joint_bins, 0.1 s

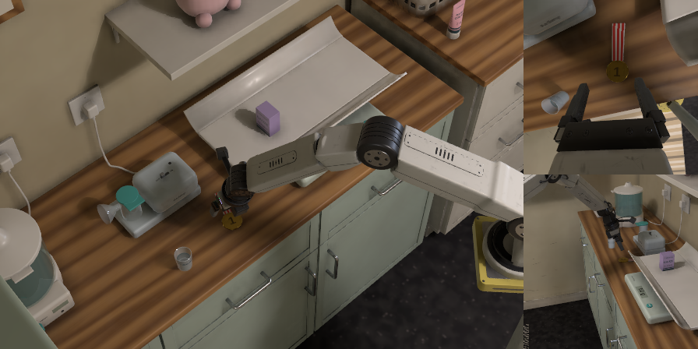R joints 12 64 69 -24 32 65, 712 -165 85, 24 -27 -93, -84 -54 -6, 68. Camera 515 896 1687, 6 -58 -81, -100 -7 -3

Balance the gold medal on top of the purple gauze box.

128 132 123 131 129 118 255
